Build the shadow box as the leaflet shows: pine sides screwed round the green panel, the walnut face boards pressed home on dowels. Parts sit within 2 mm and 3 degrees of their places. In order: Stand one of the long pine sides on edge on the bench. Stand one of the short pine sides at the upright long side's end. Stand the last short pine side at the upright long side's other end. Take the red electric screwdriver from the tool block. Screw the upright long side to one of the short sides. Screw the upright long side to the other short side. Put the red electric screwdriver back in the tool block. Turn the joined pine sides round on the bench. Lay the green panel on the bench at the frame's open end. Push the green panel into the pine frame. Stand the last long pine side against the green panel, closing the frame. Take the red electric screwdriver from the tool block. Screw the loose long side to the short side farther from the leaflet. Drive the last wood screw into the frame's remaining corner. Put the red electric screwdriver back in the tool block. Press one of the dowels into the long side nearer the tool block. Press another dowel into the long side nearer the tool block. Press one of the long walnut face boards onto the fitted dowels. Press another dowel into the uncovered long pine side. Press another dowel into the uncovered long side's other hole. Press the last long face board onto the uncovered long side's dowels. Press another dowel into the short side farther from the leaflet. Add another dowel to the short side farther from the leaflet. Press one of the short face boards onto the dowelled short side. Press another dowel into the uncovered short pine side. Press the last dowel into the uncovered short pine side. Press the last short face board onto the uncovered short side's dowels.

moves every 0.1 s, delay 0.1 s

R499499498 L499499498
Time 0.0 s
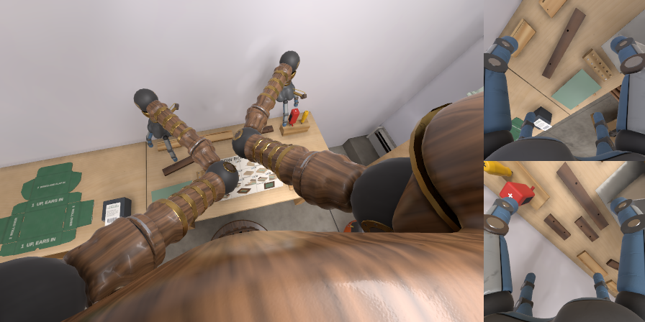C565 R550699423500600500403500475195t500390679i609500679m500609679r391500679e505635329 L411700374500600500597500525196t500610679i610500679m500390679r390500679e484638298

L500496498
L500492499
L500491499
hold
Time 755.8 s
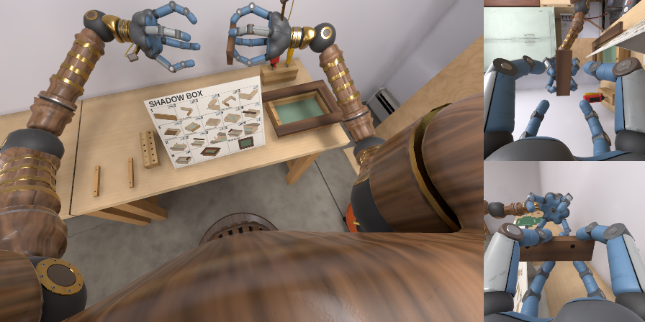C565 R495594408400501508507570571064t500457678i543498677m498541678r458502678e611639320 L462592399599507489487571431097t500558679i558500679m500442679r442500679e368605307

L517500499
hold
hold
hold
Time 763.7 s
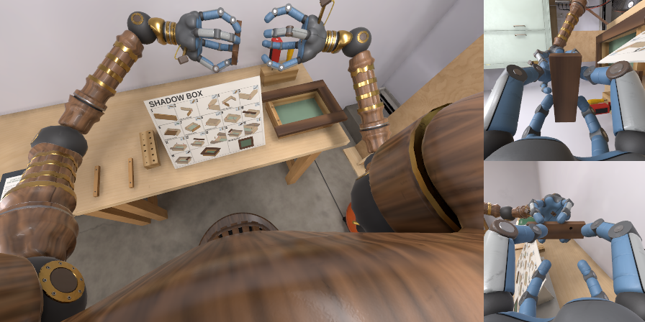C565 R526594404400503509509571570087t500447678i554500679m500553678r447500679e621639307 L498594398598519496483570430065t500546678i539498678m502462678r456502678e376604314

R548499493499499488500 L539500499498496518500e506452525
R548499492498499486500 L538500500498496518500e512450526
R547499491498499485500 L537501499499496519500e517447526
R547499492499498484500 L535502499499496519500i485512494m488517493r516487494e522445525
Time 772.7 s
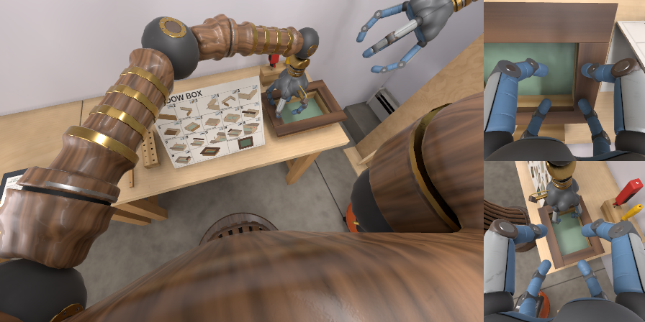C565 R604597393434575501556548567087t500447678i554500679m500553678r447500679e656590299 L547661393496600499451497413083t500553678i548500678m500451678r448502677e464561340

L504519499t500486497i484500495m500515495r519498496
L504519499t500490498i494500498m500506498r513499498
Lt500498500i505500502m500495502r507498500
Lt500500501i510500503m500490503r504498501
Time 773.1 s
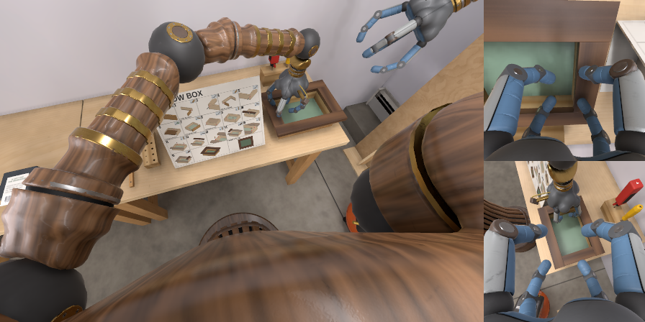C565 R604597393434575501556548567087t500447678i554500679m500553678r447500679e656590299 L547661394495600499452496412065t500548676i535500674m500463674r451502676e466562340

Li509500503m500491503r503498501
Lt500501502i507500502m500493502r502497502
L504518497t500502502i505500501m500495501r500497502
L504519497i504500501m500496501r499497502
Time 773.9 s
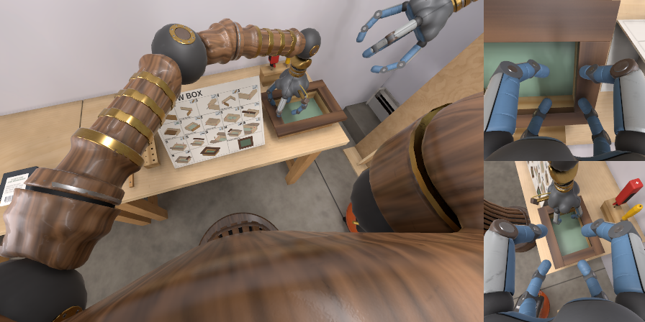C565 R604597393434575501556548567087t500447678i554500679m500553678r447500679e656590299 L548662394495600498451496413080t500549676i549500678m500450678r450503676e468563340

Lt500501502r502497502
Lr501497502
Lt500502502i501500500m500499500r500497502
L503521497t500503502i502500500m500498500r499497503
L502512496e487500503
L500502496
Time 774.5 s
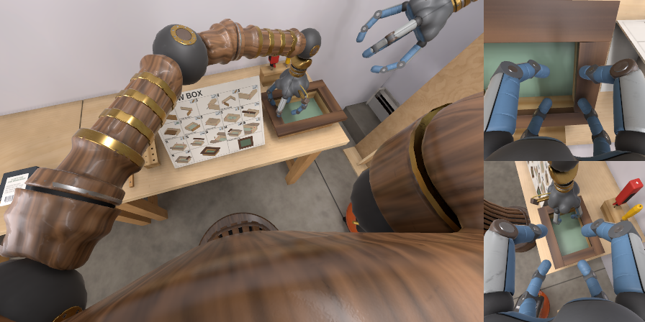C565 R604597393434575501556548567087t500447678i554500679m500553678r447500679e656590299 L548661394494600498451495413079t500549676i549500678m500450678r450503676e468563340

L498492496t500501502i499500500m500501500r501497502
L495484496t500501501r502497501
L495477497t500502501i503500501m500498501r498499501
L497477497
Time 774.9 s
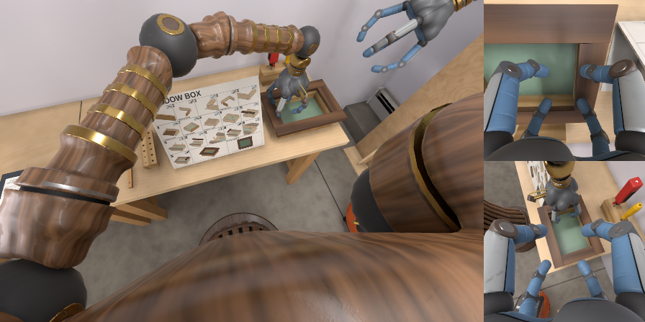C565 R604597392434575501556549567087t500447678i554500679m500553678r447500679e655590297 L546658392497600500451498413081t500550678i549500678m500450678r450500678e461558340

L499485498i503500500e503493499
Lt500501500m500499500r499500500
hold
hold
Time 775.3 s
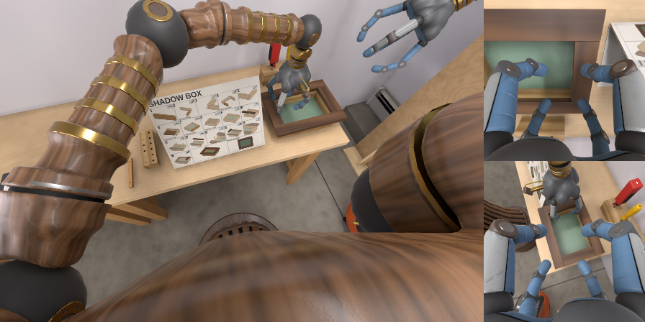C565 R604597392434575501556548567087t500447678i554500679m500553678r447500679e656590298 L546651392499600500451500413086t500552679i552500679m500447679r447500679e459553340

hold
L499497498
L500495498
L500496498
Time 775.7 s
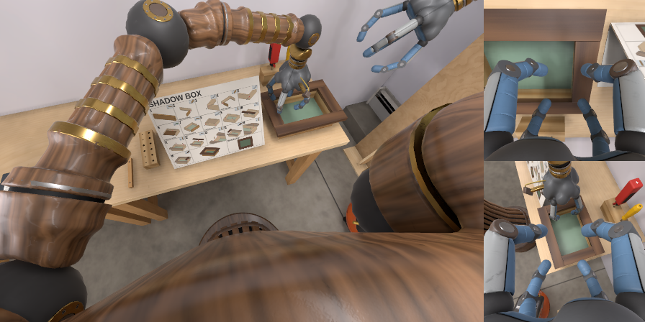C565 R604597392434575501556549567087t500447678i554500679m500553678r447500679e655590297 L546651391499600500451499413086t500553679i552500679m500447679r447500679e459553340

hold
hold
hold
L499488497
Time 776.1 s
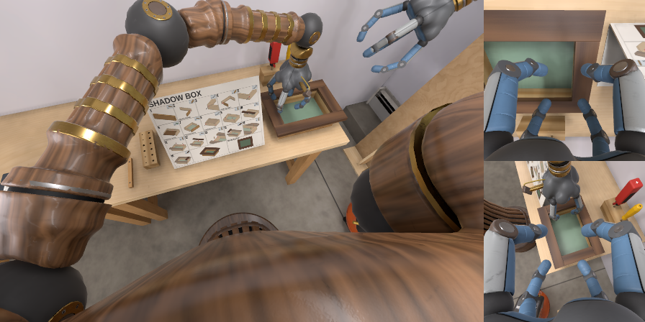C565 R604597392434575501556549567087t500447678i554500679m500553678r447500679e655590297 L547651391499600500451499413086t500553679i552500679m500447679r447500679e459553340

L500476495
R499498498 L500465494e500483498
L501459492e501479497
L501455492e501477496
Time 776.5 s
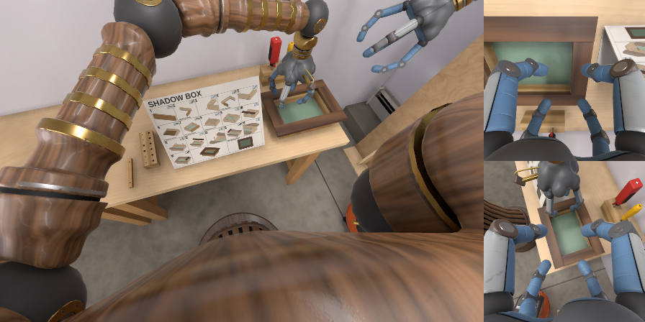C565 R604597392434575501556549567087t500447678i554500679m500553678r447500679e655590297 L547637389499600500451500413086t500553679i552500679m500447679r447500679e457545340

L501456492e501479495
L501456493500500500500e503482496
L501457492e504482495
L501457492e505481494
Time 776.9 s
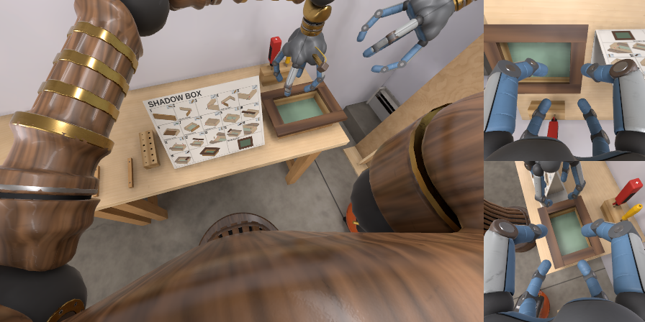C565 R604597392434575501556549567087t500447678i554500679m500553678r447500679e655590298 L548620387499600501451500413086t500553679i552500679m500447679r447500679e456536338

L501457492e506482494
L500463493e506486495
L501472495e507491496
L500485497
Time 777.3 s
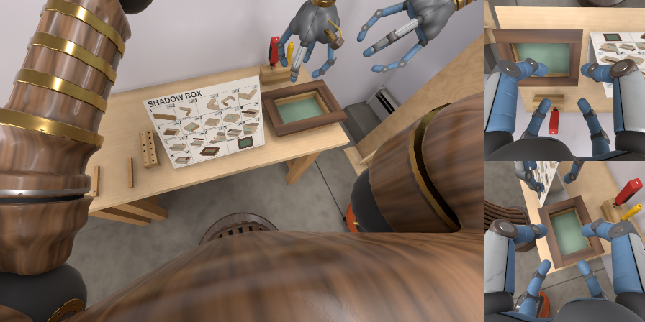C565 R604597392434575501556549567087t500447678i554500679m500553678r447500679e655590298 L548602384499600501451500413086t500553679i552500679m500447679r447500679e455526336

hold
L499500498
hold
hold
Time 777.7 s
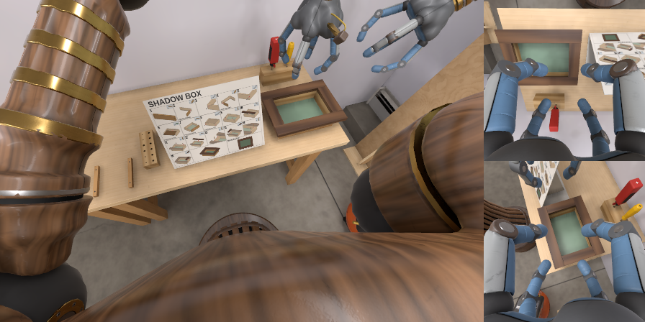C565 R604597392434575501556549567087t500447678i554500679m500553678r447500679e655590298 L549601384499600500451500413086t500553679i552500679m500447679r447500679e456525335

hold
hold
hold
hold
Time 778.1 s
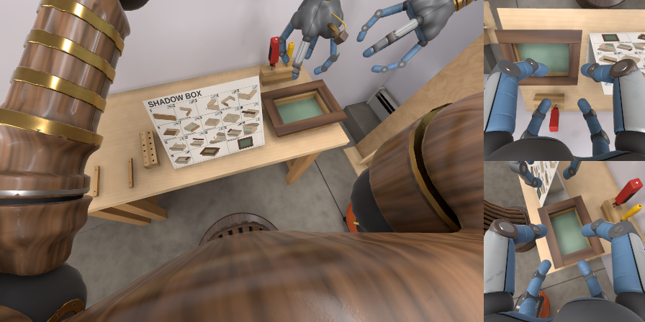C565 R604597392434575501556549567087t500447678i554500679m500553678r447500679e655590298 L549601384499600500451500413086t500553679i552500679m500447679r447500679e456525335

hold
hold
hold
hold
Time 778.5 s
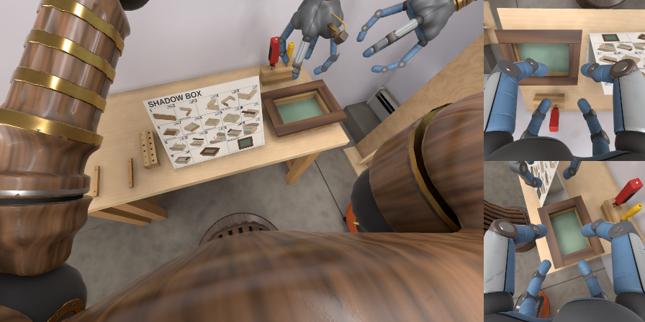C565 R604597392434575501556549567087t500447678i554500679m500553678r447500679e655590298 L549601384499600500451500413086t500553679i552500679m500447679r447500679e456525335

done
